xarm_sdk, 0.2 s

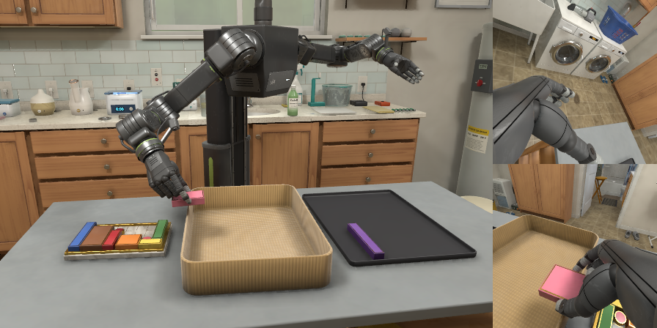R 202 -619 914, 43 37 -82, 65 -76 0, 28, tips 12 11 105, 12 68 106, 5 36 59, -8 35 52, -18 33 48. L 510 195 1155, 41 -85 -33, -78 -52 36, 81, tips 13 10 103, 18 -89 104, 3 -89 105, -11 -90 102, -24 -88 86. Base. Camera 728 -1222 1221, -50 82 -29, 85 52 -1
right.set_servo_cartesian([201.9, -618.8, 913.6, -179.7, -34.9, 40.3])
right.set_gripper_position(300)
right.move_thumb(12.3, 11.4, 104.8)
right.move_index(12.4, 68.4, 105.7)
right.move_middle(5.3, 36.3, 59.5)
right.move_ring(-8.1, 34.7, 52.3)
right.move_little(-18.3, 32.8, 47.8)
left.set_servo_cartesian([509.6, 195.3, 1154.9, 132.8, -60.9, -13.0])
left.set_gripper_position(850)
left.move_thumb(12.7, 10.3, 103.3)
left.move_index(17.8, -89.0, 104.3)
left.move_middle(3.3, -89.5, 105.3)
left.move_ring(-10.6, -90.1, 102.1)
left.move_little(-23.6, -87.9, 85.7)
base.move(0.0, 0.0, 0.0)

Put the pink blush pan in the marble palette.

right.set_servo_cartesian([135.9, -660.2, 903.1, -179.6, -34.4, 37.2])
right.set_gripper_position(144)
right.move_thumb(12.5, 14.2, 104.6)
right.move_index(12.6, 65.6, 105.7)
right.move_middle(5.3, 36.3, 59.8)
right.move_ring(-8.2, 34.7, 52.1)
right.move_little(-18.1, 32.8, 47.7)
left.set_servo_cartesian([509.8, 195.2, 1154.8, 132.9, -60.9, -13.0])
